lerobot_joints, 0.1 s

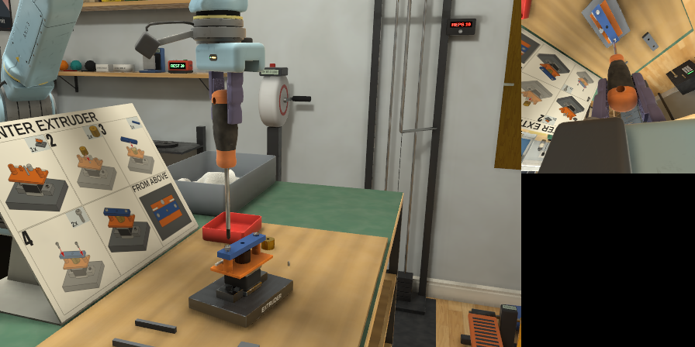R joints 32 45 18 59 -40 94 -98, 642 -248 291, 0 1 -100, 80 -59 0, 31. Torso joints 576. Base. Camera 907 -843 361, -32 92 -23, 94 33 0
{"j1.pos": 31.5, "j2.pos": 44.5, "j3.pos": 18.0, "j4.pos": 58.6, "j5.pos": -40.4, "j6.pos": 94.0, "j7.pos": -97.8, "grip.pos": 43, "t1.pos": 575.6, "forward.pos": 0.0, "left.pos": 0.0, "turn_left.pos": 0.0}

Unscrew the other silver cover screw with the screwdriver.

{"j1.pos": 27.6, "j2.pos": 44.7, "j3.pos": 12.5, "j4.pos": 57.0, "j5.pos": -37.3, "j6.pos": 95.0, "j7.pos": -74.2, "grip.pos": 0, "t1.pos": 575.6, "forward.pos": 0.0, "left.pos": -0.1, "turn_left.pos": 0.0}
